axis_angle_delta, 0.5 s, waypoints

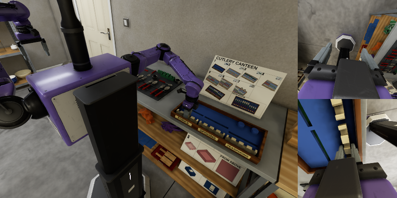R -225 -424 892, 0 -1 -100, -1 100 -1, 24. L 523 38 1182, 0 0 -100, 0 -100 0, 94. Base. Camera -465 210 1486, 52 -60 -60, -74 -67 3

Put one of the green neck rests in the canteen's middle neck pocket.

right position: 1.2 -0.8 5.4
left position: 0.0 0.0 0.0
base: 0.0 0.0 0.0
